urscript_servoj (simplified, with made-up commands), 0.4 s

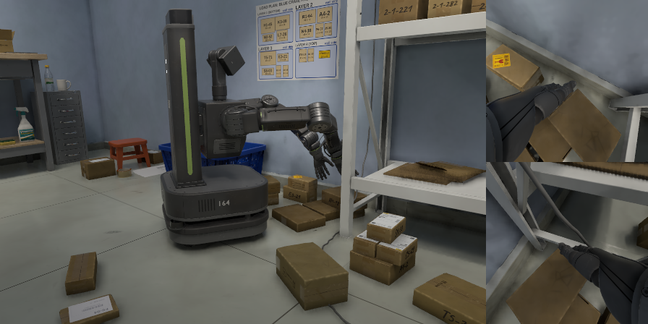R joints 96 21 -126 79 -105 44 -33, 631 -84 196, 22 60 -77, 42 -77 -48, 31, tips 58 74 73, 28 113 89, 5 121 94, -18 115 89, -39 96 78. L joints 97 14 -126 84 -108 44 0, 611 7 211, 40 -67 -63, -20 -73 65, 30, tips 58 -74 73, 27 -113 89, 5 -121 93, -18 -115 89, -40 -96 78. Torso joints 52. Base. Camera -308 -1547 673, 28 93 -22, 96 -29 -3
right: servoj([1.6710, 0.3720, -2.2014, 1.3832, -1.8256, 0.7740, -0.5703])
right: rq_move(158)
right: set_thumb([0.058, 0.074, 0.073])
right: set_index([0.028, 0.113, 0.089])
right: set_middle([0.005, 0.121, 0.094])
right: set_ring([-0.018, 0.115, 0.089])
right: set_little([-0.039, 0.096, 0.078])
left: servoj([1.6976, 0.2448, -2.1966, 1.4606, -1.8884, 0.7740, 0.0074])
left: rq_move(159)
left: set_thumb([0.058, -0.074, 0.073])
left: set_index([0.027, -0.113, 0.089])
left: set_middle([0.005, -0.121, 0.093])
left: set_ring([-0.018, -0.115, 0.089])
left: set_little([-0.040, -0.096, 0.078])
set_torso([0.052])
set_base([0.000, 0.000, 0.0000])

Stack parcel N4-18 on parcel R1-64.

right: servoj([1.6545, 0.3643, -2.2053, 1.3712, -1.8393, 0.7654, -0.5591])
right: set_thumb([0.057, 0.073, 0.073])
right: set_ring([-0.018, 0.115, 0.088])
right: set_little([-0.039, 0.096, 0.077])
left: servoj([1.6820, 0.2407, -2.2003, 1.4513, -1.9037, 0.7684, 0.0169])
left: set_ring([-0.018, -0.116, 0.088])
set_base([0.000, 0.000, -0.0001])
